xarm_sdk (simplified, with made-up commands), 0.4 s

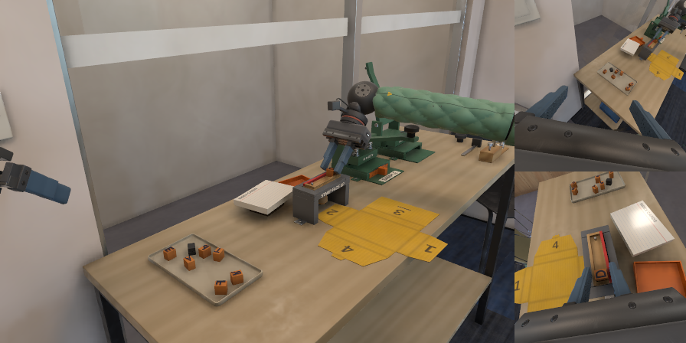R 827 -298 110, -18 65 -74, 97 26 0, 32. L 615 364 300, 59 -50 -63, -67 -74 -4, 110. Camera 99 313 478, 82 -44 -37, -49 -87 -4
right.set_servo_cartesian([826.8, -298.2, 110.1, -179.9, -42.3, 105.1])
right.set_gripper_position(245)
left.set_servo_cartesian([614.5, 364.1, 299.8, -176.2, -50.5, -45.1])
left.set_gripper_position(850)

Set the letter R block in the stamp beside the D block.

right.set_servo_cartesian([826.1, -296.2, 127.2, -180.0, -42.3, 105.1])
left.set_servo_cartesian([614.7, 363.9, 299.9, -176.2, -50.6, -45.2])
